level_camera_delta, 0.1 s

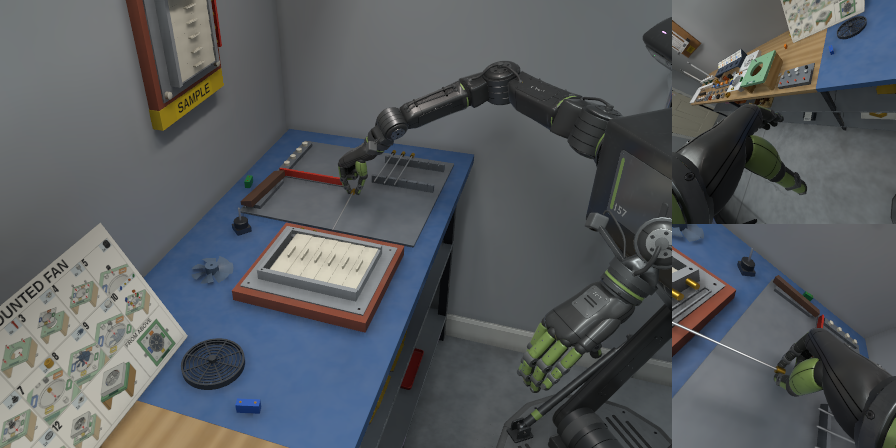R 19 877 1454, 1 100 -7, -92 3 39, 0, tips 14 36 124, 16 57 126, 7 44 67, -10 40 60, -20 38 55. L 303 685 639, 0 100 0, 95 0 31, 96, tips 15 12 123, 21 -106 124, 4 -106 125, -13 -107 122, -28 -104 102. Base. Camera 1744, -2 56 83, 100 3 0

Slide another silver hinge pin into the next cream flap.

R499506497501506499500t502512496i501489496m500500500r500500500l501501500 L500500500500500500500 B500500500
